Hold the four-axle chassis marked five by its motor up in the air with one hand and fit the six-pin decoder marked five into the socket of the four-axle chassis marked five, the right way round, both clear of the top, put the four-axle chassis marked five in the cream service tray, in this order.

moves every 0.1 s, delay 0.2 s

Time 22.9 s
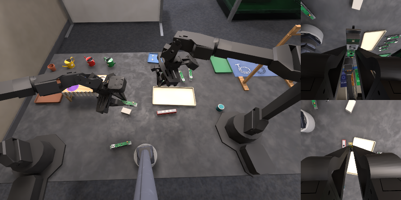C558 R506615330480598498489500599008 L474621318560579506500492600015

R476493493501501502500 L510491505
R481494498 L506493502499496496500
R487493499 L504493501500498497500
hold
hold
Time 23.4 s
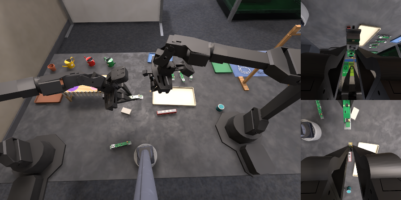C558 R499613325479598499492499600008 L478619321567574512484499599015

hold
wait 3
R492492497500501504500
R487493495500501505500
R481495493500502506500
R478496492499502506500
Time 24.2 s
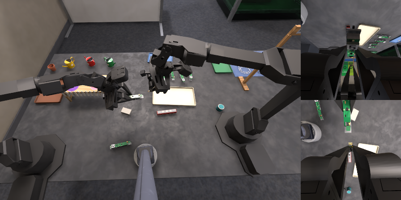C558 R498614325479598499493499600008 L478619322567573512484499599015

R479496493499502505500
R483496494499502505500
R487494496
hold
R494491498
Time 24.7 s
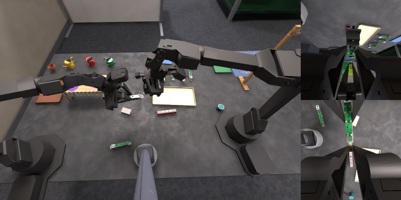C558 R492616323476597499496500600008 L478619322567573512484499599015

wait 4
R495492499
R495493499
R494494499
R494495499500499502500
hold
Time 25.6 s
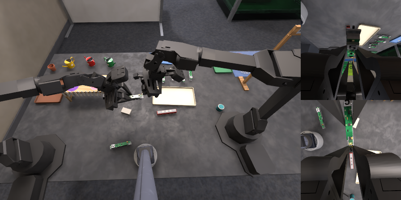C558 R491616323475597499496500600008 L478619322567573512484499599015

R495494499
R495494499
hold
R496493499
hold
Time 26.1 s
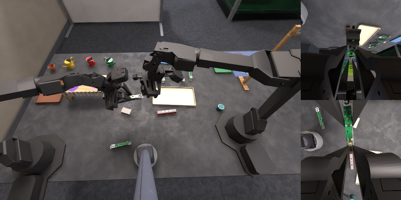C558 R490617323476597498496501600008 L478619322567573512484499599015

hold
hold
R497492499501499502500
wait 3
R497492499
R497493499
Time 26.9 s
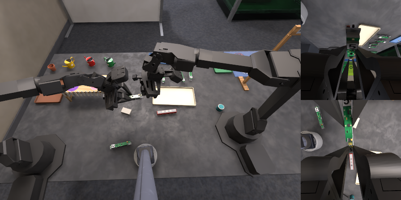C558 R490618323476597499496500600008 L478619322567573512484499599015

R497494499
R497494499501498502500
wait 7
R495494498 L503491499
R493494497500499503500 L503490499501500497500
R490492497 L504488499
R489491496500499504500 L506486499502500496500
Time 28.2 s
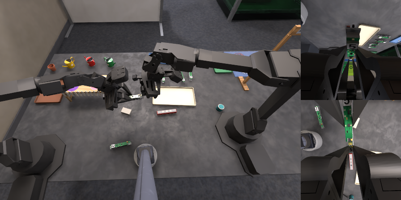C558 R490618323476597499495500600008 L478620321567574512484499599015

R488490496501499505500 L507484499502500495500
R487489495 L508483499
R486488494501499506500 L510481499502500494500
R484488492 L511480498
R486488491500499506500
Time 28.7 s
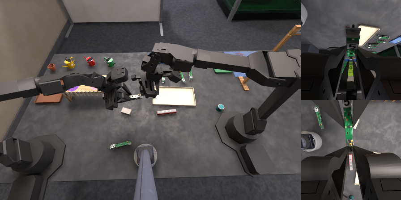C558 R489618324476597499495500600008 L478620322567574512483499599015

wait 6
R490484493500499507500 L509481498
R492481494 L507482499502500495500
R493479495 L506482499
R493478495500499508512 L506483499502499495500
L505483499
hold
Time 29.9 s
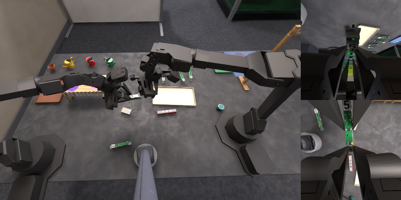C558 R487618324475597499495500600014 L478619322567573512483499599015

L503484500
R498480498
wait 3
R506473499501500507500
R515467500501500509500 L504485501
R533463504 L510486505502500496500
R549465511500500506500 L518489512
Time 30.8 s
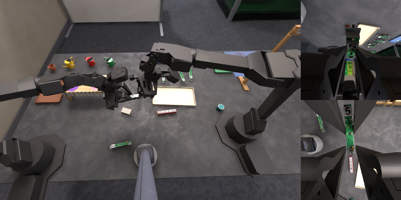C558 R487616323472596499495500600020 L479619322567573513482499598015

R562470519 L534496522502502496500
R570476525500501504520 L546503530502504497500
R572482527 L555508537502505497500
R573486528 L559510540502505498500
R573488529500501502500 L561511541503505498500
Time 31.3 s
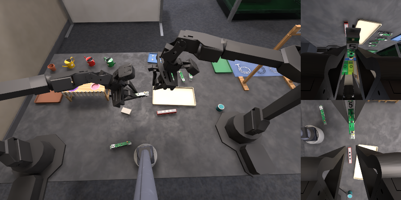C558 R507608328468595498494500600026 L488622327568572511486498599015

R573489529 L562512542503505498500
R573490528 L563512542503506498500
R573491527 L563513542503505498500
R573491526 L558519540503505498500
R572491526 L550526536502504498500
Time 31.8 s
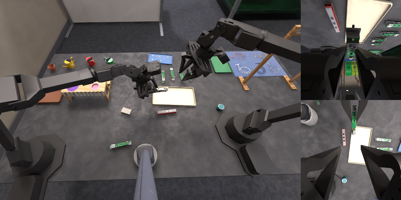C558 R535606339468595498494500600040 L512632341568573506494497600015

R571489527 L535533525502503499500
R568488527 L520534516501502499500
R560489525 L510524509
R550490522 L506511506
R535491517 L505497506
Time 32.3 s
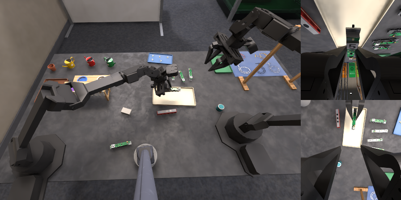C558 R563604350467594497494501600040 L527649350566575502499497600015

R522493513501500501500
R511495508
hold
hold
R500494503
